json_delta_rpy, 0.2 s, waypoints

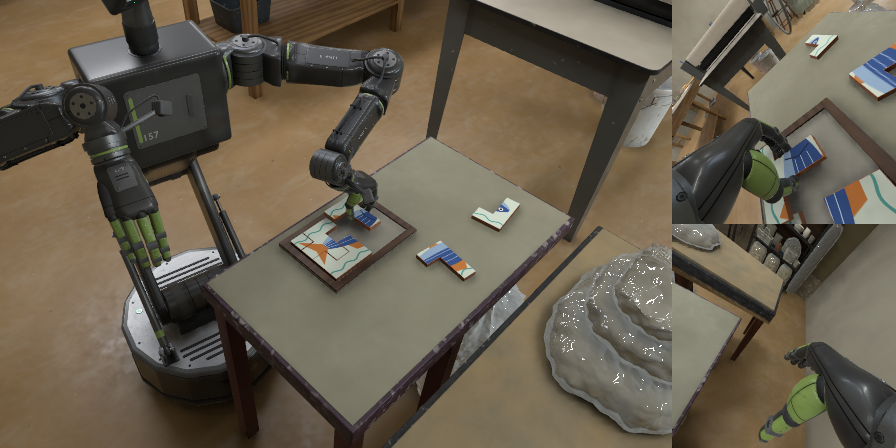R 448 -156 316, 0 0 -100, 100 0 0, 96, tips 15 -12 123, 21 106 124, 4 106 125, -13 107 122, -28 104 102. L 358 343 46, -4 -1 -100, 21 -98 0, 33, tips 15 -20 124, 23 -67 125, 6 -67 125, -10 -42 56, -22 -42 51. Base. Camera 1149 -254 1006, -58 39 -71, 53 85 3

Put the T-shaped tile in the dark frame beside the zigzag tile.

{"right": {"position": {"x": 0.1, "y": -0.1, "z": -0.2}}, "left": {"position": {"x": 1.2, "y": 4.4, "z": -1.1}, "rotation": {"roll": -0.1, "pitch": 1.2, "yaw": 0.0}, "grip": 0.18, "thumb": {"thumb_x": 2.2, "thumb_y": -27.7, "thumb_z": -7.9}, "index": {"index_x": -1.6, "index_y": 13.8, "index_z": -4.0}, "middle": {"middle_x": -0.5, "middle_y": 12.9, "middle_z": -5.1}, "ring": {"ring_x": -0.2, "ring_y": -0.2, "ring_z": -0.1}, "little": {"little_x": 0.7, "little_y": 0.8, "little_z": 0.4}}, "base": {"forward": 0.1, "left": 0.1, "turn_left": 0.0}}
